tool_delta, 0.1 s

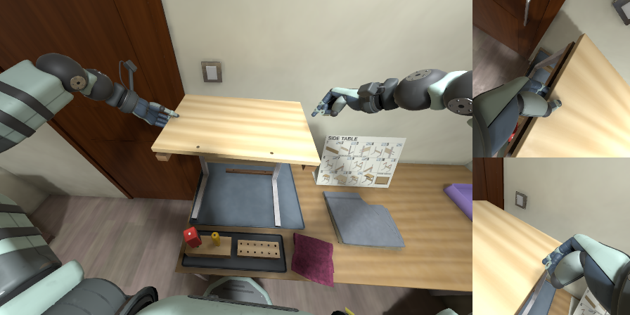R 232 258 402, -55 83 12, -2 -15 99, 0, tips 18 37 67, 15 41 105, 5 37 62, -8 34 56. L -198 295 444, 96 28 2, 26 -87 -42, 8, tips 18 -40 102, 17 -63 105, 5 -58 105, -10 -53 101. Base. Head 6 48. Camera 822, 0 74 67, 100 0 0

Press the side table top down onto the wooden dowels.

R503498505495489479500t499500500i500500500m500500500r500500500 L500501499500500501492t497463470i500534485m500512495r500502499 B500500500
